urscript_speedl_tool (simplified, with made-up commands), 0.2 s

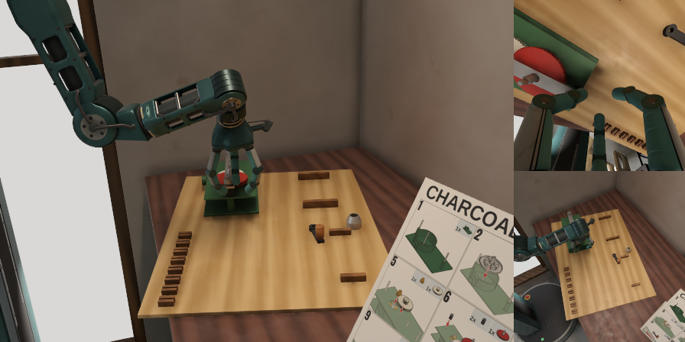R -71 461 1096, 0 100 0, 4 0 -100, 45, tips 0 -29 152, 27 16 153, -27 16 152. Base. Camera 562, -2 37 93, 100 5 0

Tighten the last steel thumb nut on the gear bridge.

speedl(in_tool([-0.039, 0.028, -0.001, 0.00, 0.00, 0.00]), a=5)
rq_move(179)
set_thumb([0.000, 0.006, -0.001])
set_index([0.000, 0.000, 0.000])
set_middle([0.000, 0.000, 0.000])
set_base([0.000, 0.000, 0.00])
